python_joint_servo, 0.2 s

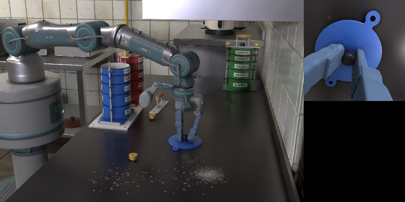R joints 26 78 27 0 76 -107, 731 -338 19, -1 0 -100, -99 14 1, 19. Torso joints 19. Base. Camera 770 -1426 505, -12 94 -32, 99 13 0
arm.servo_j([0.449, 1.356, 0.470, -0.001, 1.320, -1.875])
arm.gripper.move(0.019)
torso.move(0.019)
base.move(0.000, 0.000, 0.000)

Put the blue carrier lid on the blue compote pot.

arm.servo_j([0.450, 1.329, 0.497, 0.000, 1.317, -1.877])
arm.gripper.move(0.000)
